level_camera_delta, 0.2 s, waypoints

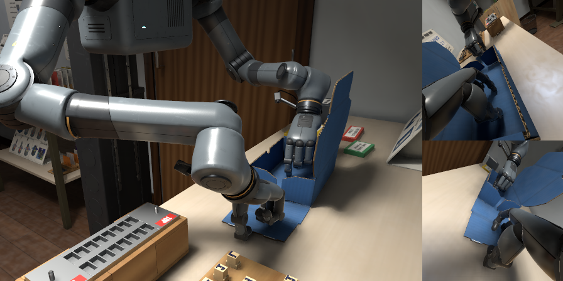R 82 375 545, 7 99 8, 70 -10 71, 21, tips 17 21 107, 26 72 109, 6 43 75, -13 40 67. L 207 357 777, 0 100 0, 36 0 93, 24, tips 17 -18 124, 26 -74 125, 6 -44 75, -13 -40 66. Base. Camera 376, 0 34 94, 100 1 0

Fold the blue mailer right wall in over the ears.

R506504508501500500499t500500501i501500500m500500500r500500500 L500512504500500500505t499505500i500497500m500500500r500500500 B500500500
